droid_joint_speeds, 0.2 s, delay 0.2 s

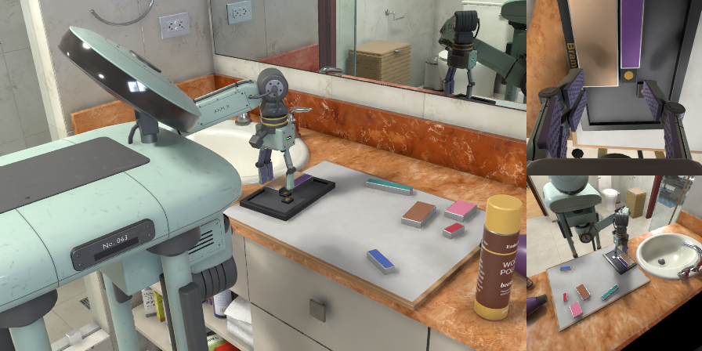R joints -86 112 61 109 -122 -107 -43, 578 161 64, 0 0 -100, 15 -99 0, 66. Torso joints 560. Base. Camera -269 -825 673, 57 71 -42, 76 -65 -6

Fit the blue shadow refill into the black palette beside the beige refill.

[0.37, 0.07, -0.14, 0.25, -0.17, 0.07, -0.41, 0.31, -0.001, 0.000, 0.000, 0.00]
